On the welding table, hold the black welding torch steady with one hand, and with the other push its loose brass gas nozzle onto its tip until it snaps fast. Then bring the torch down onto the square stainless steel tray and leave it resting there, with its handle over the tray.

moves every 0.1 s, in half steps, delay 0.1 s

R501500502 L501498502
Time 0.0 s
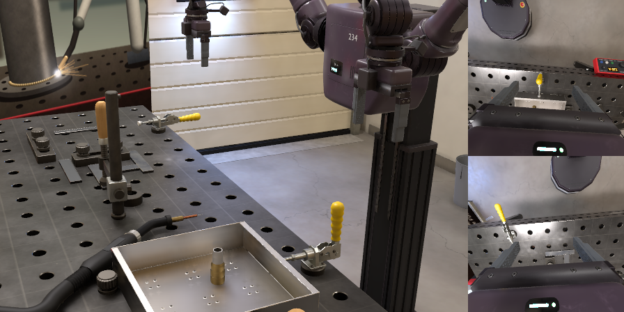C520 R472590707500600500543500410110e532509754 L570585525500600500543500410110e633509568

L503498500
R501498502 L505500496500500503500
L508500488498498507500
L511500478499496511500
L513500469497496515500
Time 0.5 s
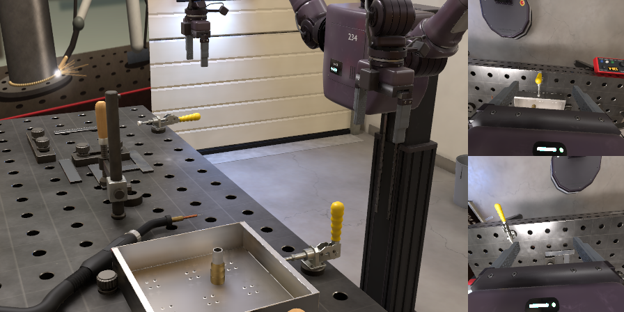C520 R472590707500600500543500410110e532509754 L571585522495600500544502410110e636511567

L514504460497496518500
L514508454498496523500e543546477
L512516451496494524500e547558472
L506524448495494525500e545564473
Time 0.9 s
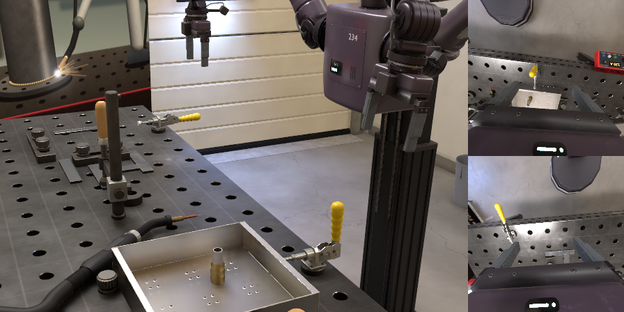C520 R472590707500600500543500410110e532509754 L573587514481598498546507411110e646520563

L499530449496496527500e539570472
L492536452496498527500e533580470
L477542457496498527500e523586468
L461546462496500527500e510590465
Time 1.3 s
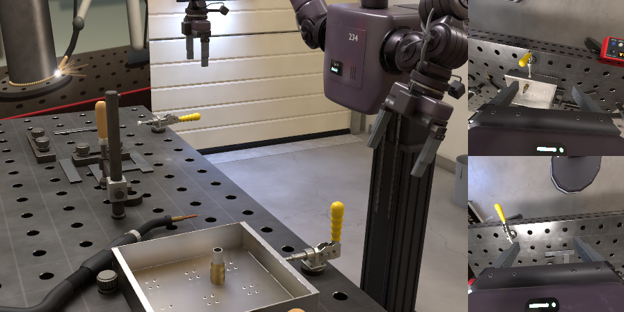C520 R472590707500600500543500410110e532509754 L572594502462592495546514413110e654538557

L443548469495502525500e495588465
L427546478494504524500e479588465
L412538488494506521500e466582466
L397526495491508518500e453570466
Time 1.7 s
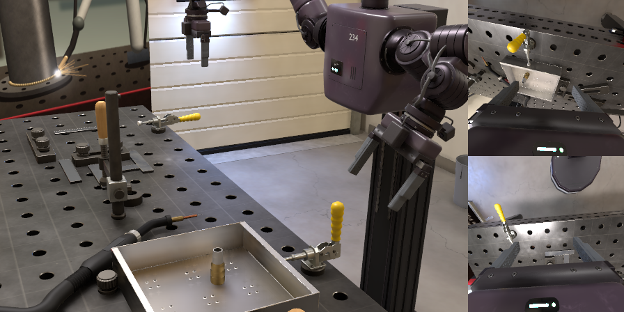C520 R472590707500600500543500410110e532509754 L558605495445583493541520411110e650557549

L389518504489510515500e443564472
Re496500498 L385506512487512516500e437552474
L383494519486512514500e434538477
L386480522483512511500e429524481
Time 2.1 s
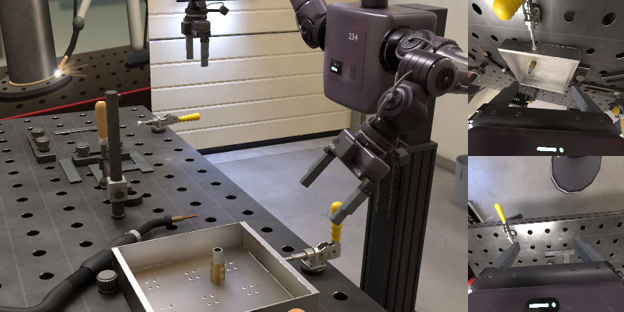C520 R472590707500600500543500410110e532509754 L532609496435575492531517406110e636568543

L397476526484510508500e430518485
L406470528485510507500e434510490
L421470527487508506500e438504491
R503500503 L434468524487506506500e448498494
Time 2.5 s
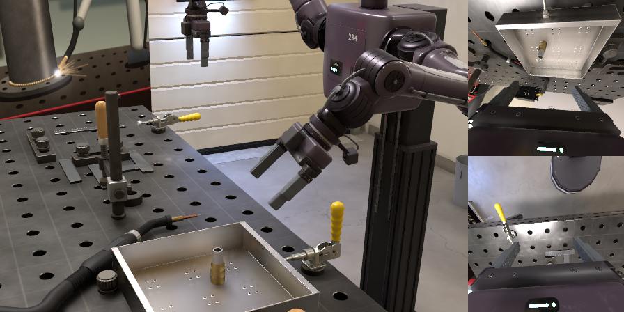C520 R472590707500600500543500410110e532509754 L509603501429570489522507403110e622570541

L447474521488506505500e459498498
L462478516493504504500e467494498
L478486511494502502500e479498499
L492492506
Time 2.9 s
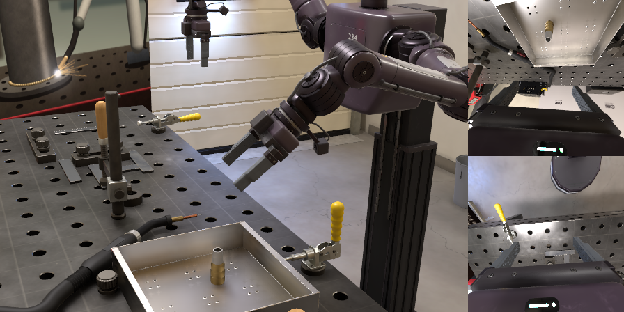C520 R472590707500600500543500410110e532510754 L498598505427567487519501402110e616569541

hold
hold
hold
hold
hold
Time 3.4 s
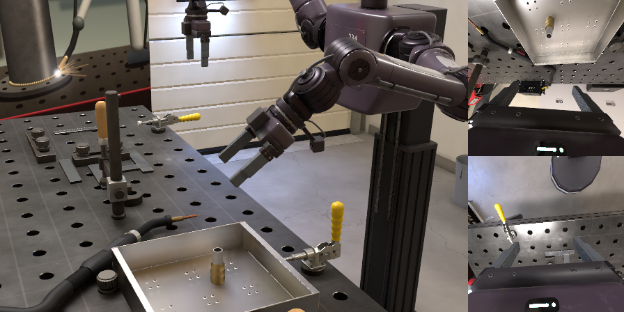C520 R472590707500600500543500410110e532510754 L498598505427567486518500402110e616569541

L504498505
L504496505
hold
hold
hold
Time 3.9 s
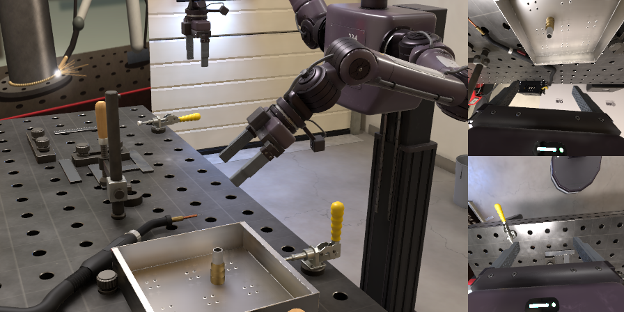C520 R472590707500600500543500410110e532510754 L498598505427567486518500402110e617569541

hold
R501498504498500501500
R499498506496500501500
R498500510493502501500 L503498503
R495500512490502503500e507508518
R492500515485502504500e510510525
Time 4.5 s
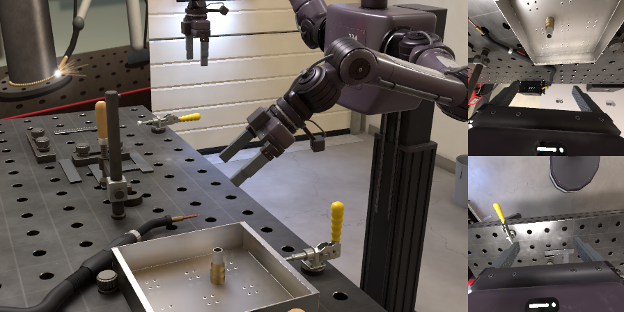C520 R471590709499600495542496409110e534511758 L498598505427567486518500402110e617569541

R492500515483502504500e511518532
R490502516480502504500e511526538
R489506512475502505500e512534542
R488508507472500507500e513542547
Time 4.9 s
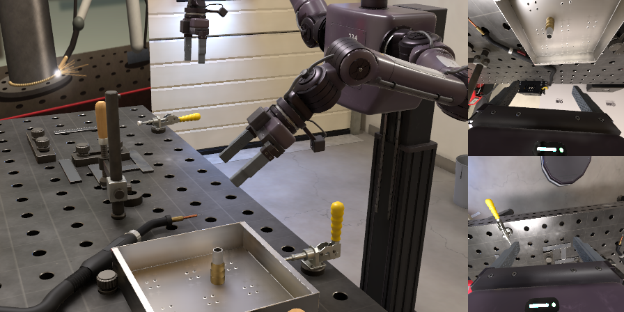C520 R469590711496598482541485410110e537517767 L498598505427567486518500402110e617569541

R488510502470498507500e511550548
R489510493467498507500e508556548
R489512481465496508500e507564546
R489512468461494509500e500574541
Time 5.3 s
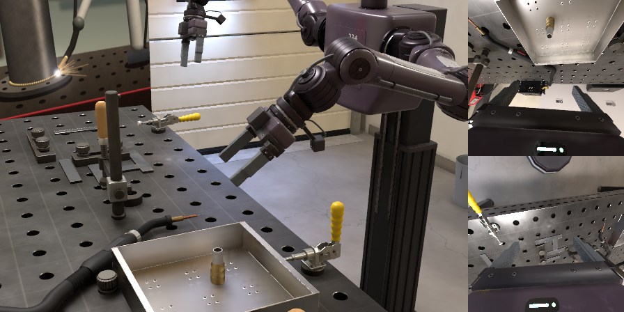C520 R466593709491589455544464418110e540530778 L498598505427567486518500402110e617569541

R491510455458492509500e497580537
R494506440458488509500e487584529
R498500426458484512500e478590518
R502496418459480513500e471594509
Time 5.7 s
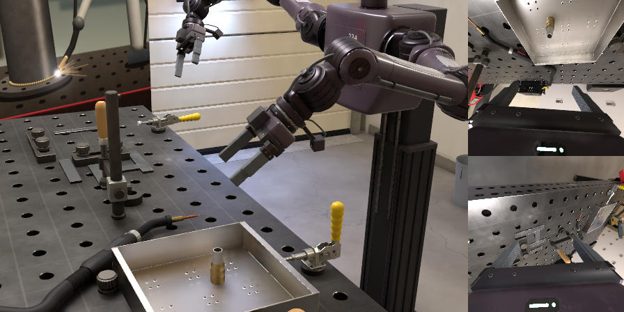C520 R464595698490572432553445435110e538549785 L498598505427567486518500402110e616569541

R507490411460476515500e462592498
R511486407463472515500
R517482405466466518500e443580472
R523482403470462520500e436572457
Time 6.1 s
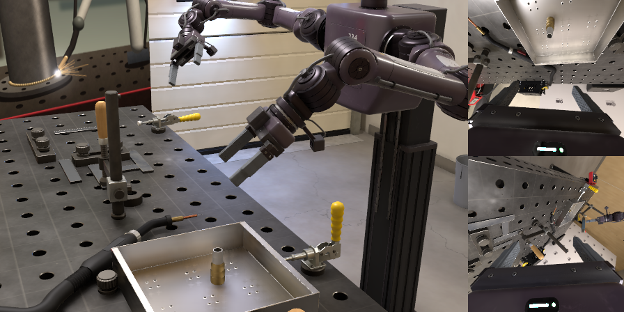C520 R465593678500549413570437465110e529567782 L498598505427567486518500402110e617569541

R529478400472460523500e432558447
R536478400475458526500e430542438
R543476399477456529500e428526429
R552472400479454531500e430512423
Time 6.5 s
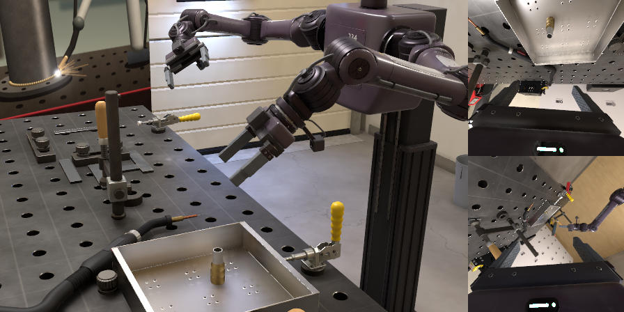C520 R472588652525531408587451508110e514576769 L498598505427567486518500402110e617569541

R557472403482454531500e434496417
R562474409484456534500e441484416
R565476415485456536500e446472413
R565480422488458536500e453464412
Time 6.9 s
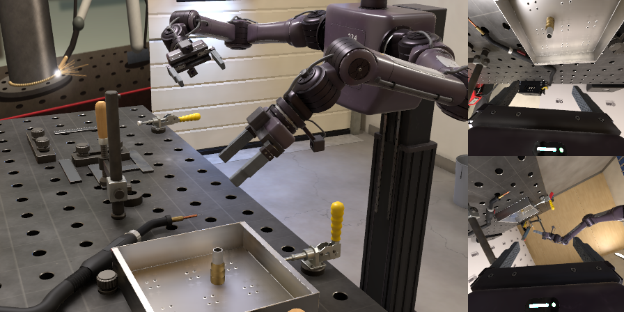C520 R486582631549529418587477544110e501573751 L498598505427567486518500402110e617569541

R565482431491460536500e460452414
R564486442493462535500e472446419
R557490450495464535500e479440421
R551494458495466535500e487436428
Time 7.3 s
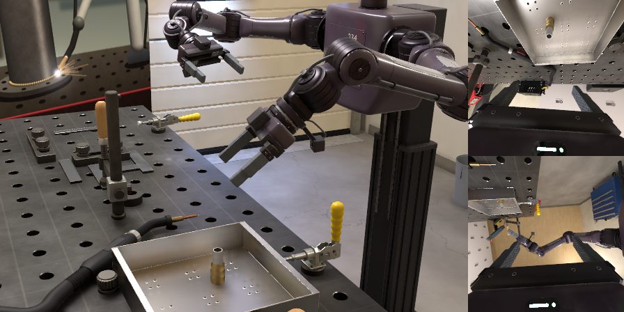C520 R499579617563540433572503569110e494562733 L498598505427567486518500402110e617569541

R544496466496470532500
R538498474499472530500
R530502480500474528500
R526500484499478527500
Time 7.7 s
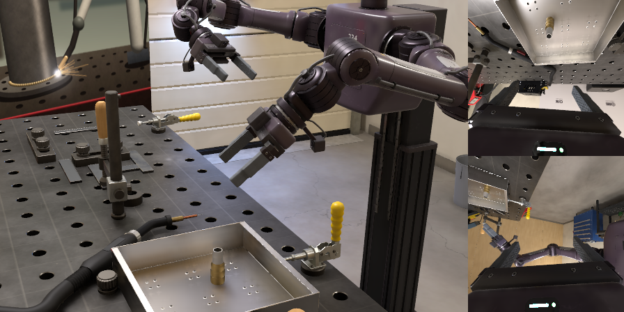C520 R507579610565553445555517582110e494549720 L498598505427567486518500402110e617569541

R519500489501482523500
R515500493501484520500
R512500495500486516500
R507500496500490513500
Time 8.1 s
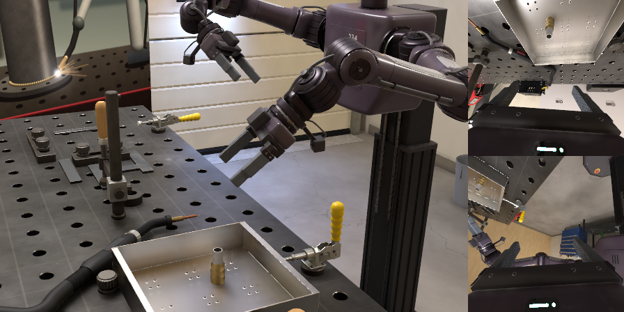C520 R510580607563564455539525589110e497540713 L498598505427567486518500402110e617569541

R504500499500494510500
R504500502501496507500
hold
R503498503
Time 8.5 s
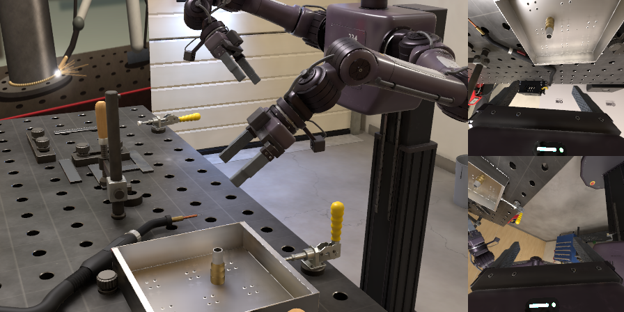C520 R511580606560568458533527591110e498538711 L498598505427567486518500402110e617569541

hold
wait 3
R502498506
R504498507
hold
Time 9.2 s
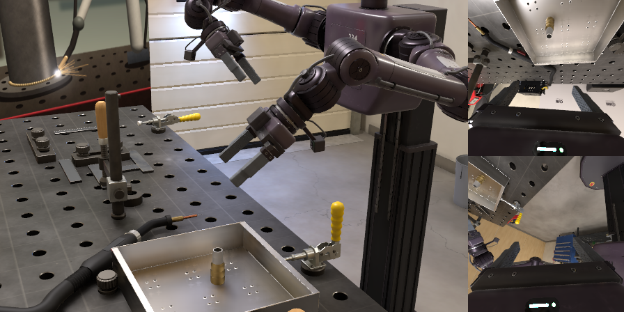C520 R511580607560568458533527591110e498538711 L498598505427567486518500402110e617569541

hold
hold
R503502503 L503502503
R503512503e502508493 L503510503e492514499
R503526503e503522495 L501524504e490528500
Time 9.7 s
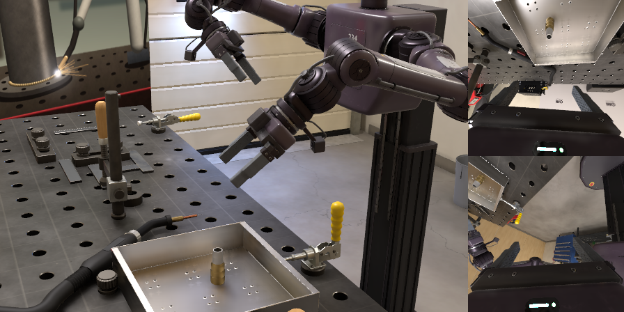C520 R511581607560568458533527591110e498538712 L498599505427567486518500402110e617570541

R500538503e502536493 L500536503e490540500
R500546503e499544493 L500546503e493544501
R503546503e499544493 L503546503e494542499
R503544503e501542494 L503542503e494542499
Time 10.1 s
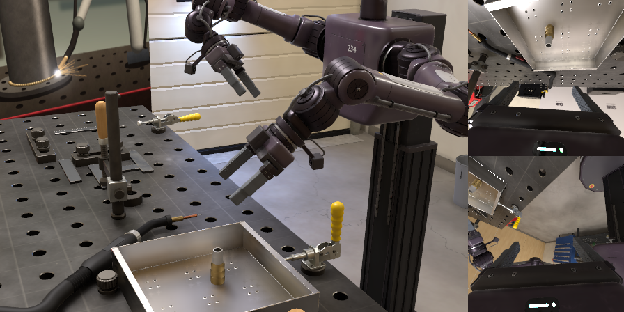C520 R511592606560568458533527591110e498548712 L498610505427567486518500402110e617579541

R501540504e501542494 L503536503e492542499
R501540504e499542493 L501538504e492544499
R503536503e501538492 L500534503e490540500
R503534503e502536493 L500534503e492538499
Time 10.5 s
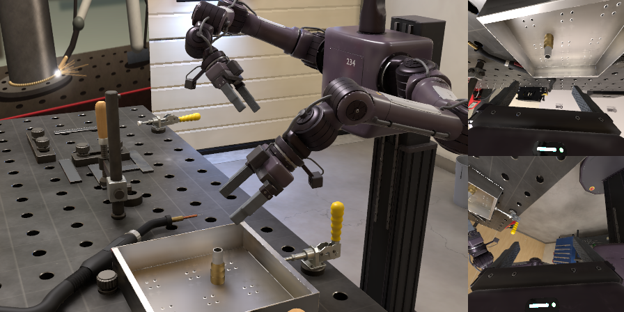C520 R511600607560568458533527591110e498557712 L498618505427567486518500402110e617588541

R503538503e502538493 L503538503e493540501
R503540503e501540492 L503538503e493542501
R501536504e501538492 L503536503e492540499
R500532503e502536493 L501532504e492538499
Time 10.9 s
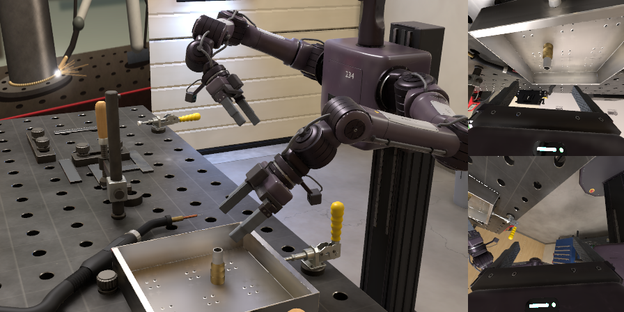C520 R511610607560568458533527591110e498565712 L498628505427567486518500402110e617597541

R501522502e504530492 L501520504e489534499
R503508503
L501498502
hold
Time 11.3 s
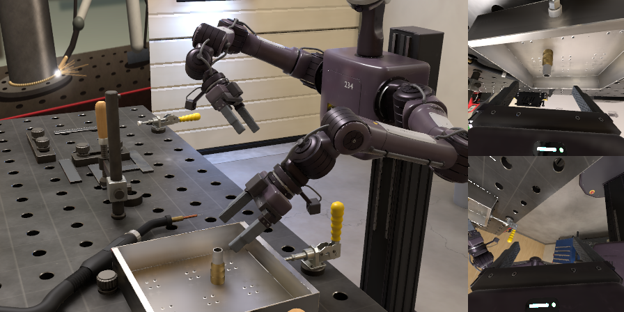C520 R511612607560568458533527591110e498569712 L498630505427567486518500402110e617601541

hold
hold
L497508503500500500460
L494516502500500500460
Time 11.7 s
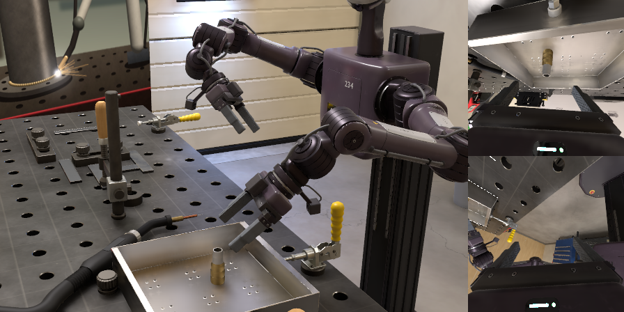C520 R511612607560568458533527591110e498569712 L498631505427567486518500402110e616602541

L488526502500500500460
L484536500
L483542498
L483538498500502500464
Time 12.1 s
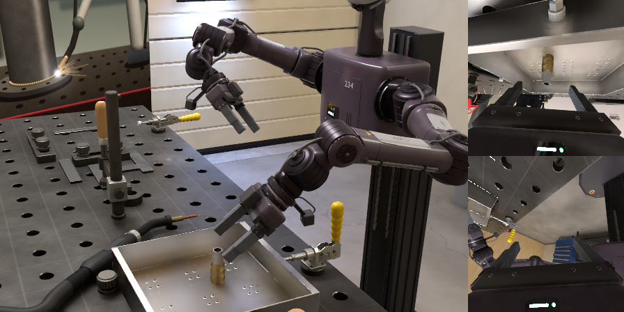C520 R511612607560568458533527591110e498569712 L494638504427567487518500402081e614604541

L488528502
L494514502
L498504504
L500500503
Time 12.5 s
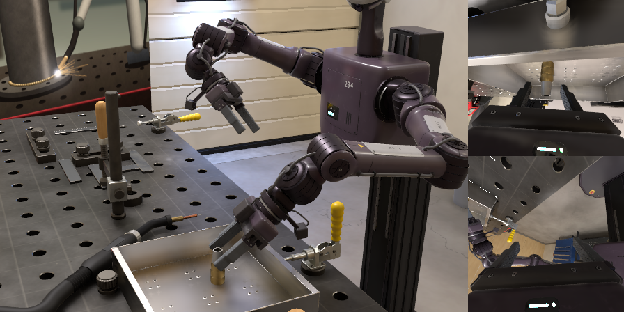C520 R511612607560568458533527591110e498569712 L492643504427567487517500402060e612605541

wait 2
L503498503500500500460
L503498503500500500460
L503496503500500500460
hold
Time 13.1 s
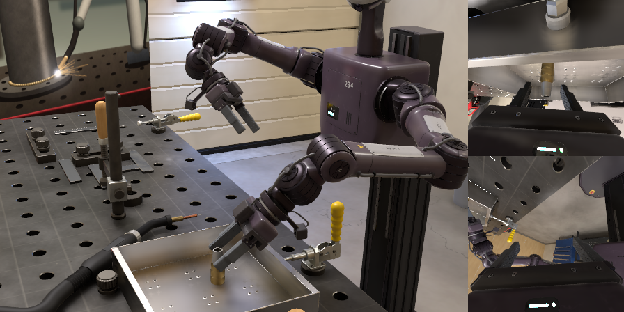C520 R511612607560568458533527591110e498569712 L492643504427567488517500401046e612605541

L500496503498500501460
L500498503498500501469
hold
hold
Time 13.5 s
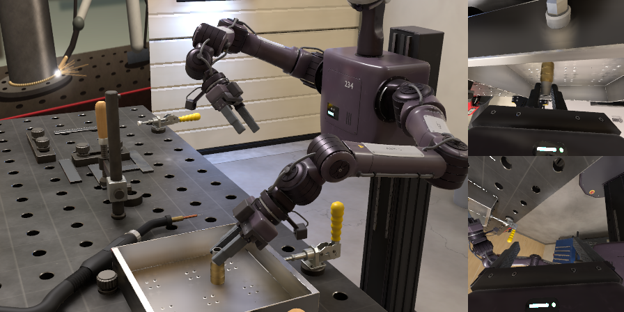C520 R511612607560568458533527591110e498569712 L492643504427567487517500402021e612606541

hold
hold
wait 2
R500500500497500500460 L507486505
R499500496497500500460 L514468504
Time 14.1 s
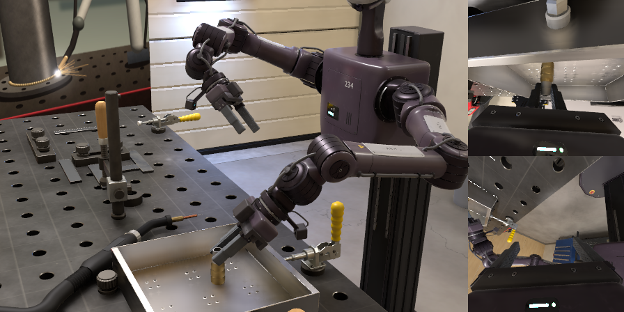C520 R511612606560568458533527590110e498570712 L493642504427567487517500401020e613605541

R497502490496500498460 L522438505
R496504483493500498500 L532420510
R492506475492502496460 L532414517499502498500
R489506468489502496463 L529422528496506498500
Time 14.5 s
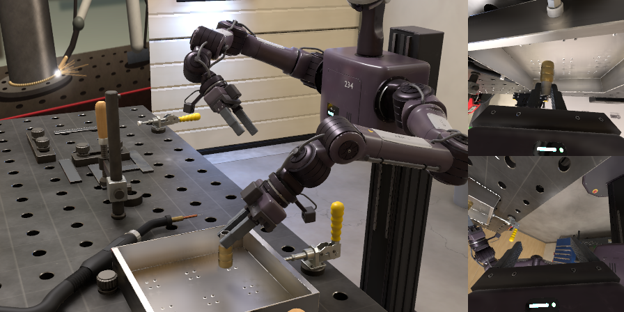C520 R510613602561565455534530589079e497572709 L499627506427567487517500401020e616601541

R487508462488502495500 L521444550489512496500
R487510459488504495500 L513468572483518496500
R485510457486504496500 L508484587481522495500
R485510457486502496500 L505492594478526495500e510494500
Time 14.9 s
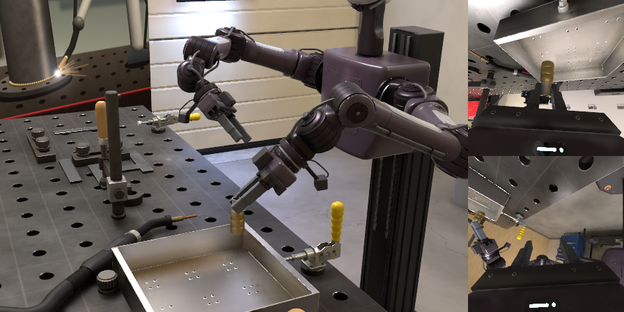C520 R506616592563558448537537585056e496577703 L502619520427568489504488401020e620599541

R487510456485502494500 L504496598476528494500e503494500
R484510456485504494500 L504496598476526494500e494498499
R483510457486504496500 L504496598476526494500e486498499
R487508459488502495500 L504496598476528494500e480496498
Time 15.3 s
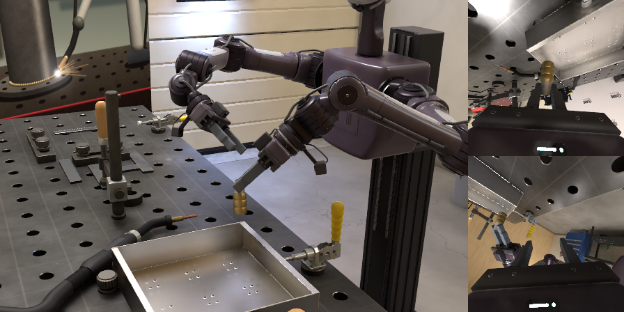C520 R503618583564550442539544581056e497583696 L503619539428569490486472405020e620598541

R489508465488502495500 L505496600476528494500
R490508469489502496500 L505498597476526494500
R491504476492502496500 L504496593476524494500
R494502484493502498500e507508484 L504496583479522494500e463480502
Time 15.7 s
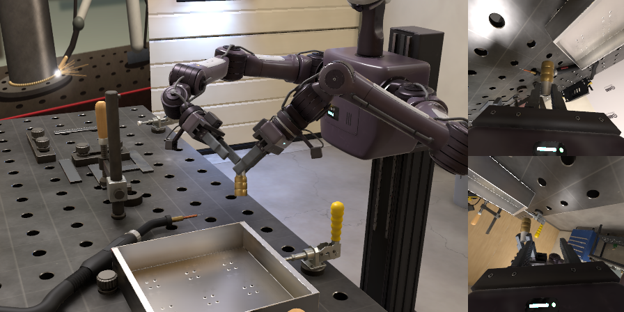C520 R500620575565543437542549577056e499587689 L504618560430571492466456417020e614597541

R498500491e503508485 L503496560486516496500e474476500
R500500497497502500500 L504496539493510498500e486484502
L503498519
L499498506500502500500
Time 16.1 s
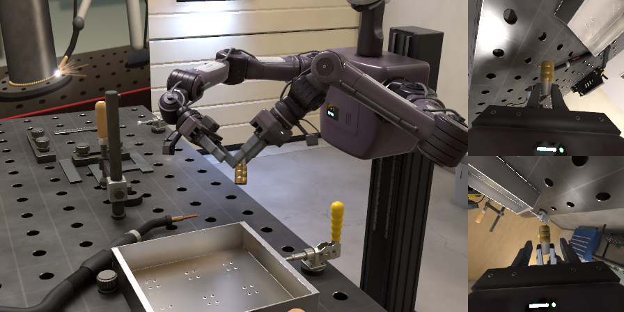C520 R499620572565540436543550575056e499588688 L504618571431572492456450425020e610593541

hold
hold
L503498503
hold
R504500499
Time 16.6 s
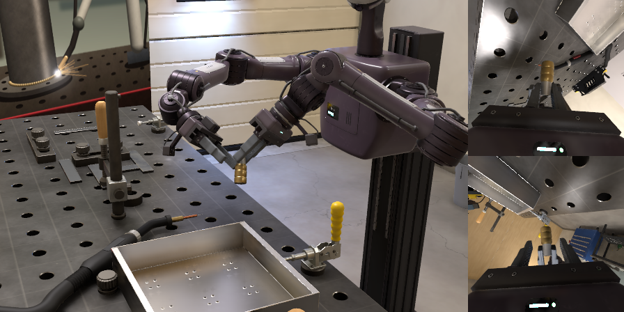C520 R499621572565540435543551575056e499588688 L504618571431572493456450425020e610593541

R509502495
R515508490
R524512482499500498500
R528514477
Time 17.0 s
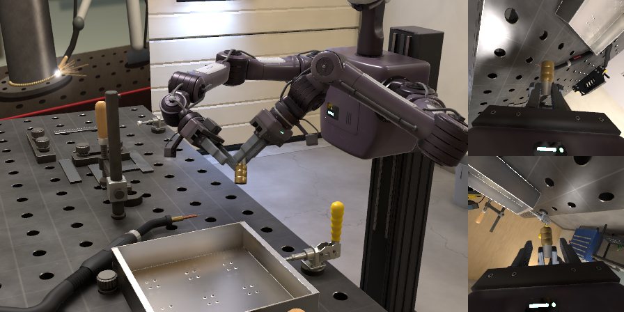C520 R501622570565540435543551575056e500590686 L504618571431572493456450425020e610593541

R528516477
R523512481497500500500
R517508489
R510504497
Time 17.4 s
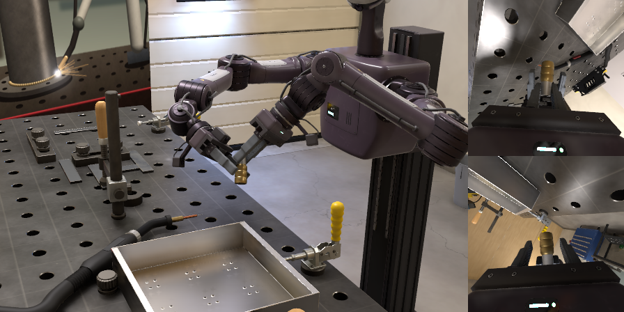C520 R506625564565539435543551574056e501592683 L504618571431572493456450425020e610593541

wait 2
R501498504500500500460
R501498504500500500460
R503498503500500500460
hold
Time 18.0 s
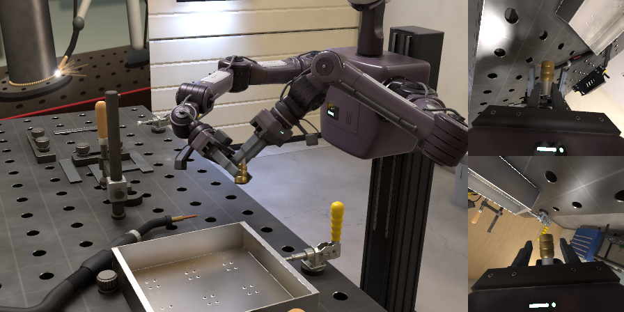C520 R507626564565539435543551574056e501592682 L504618571431572493456450425020e610593541

R503498503500500500460
R501498504500500500464
hold
hold
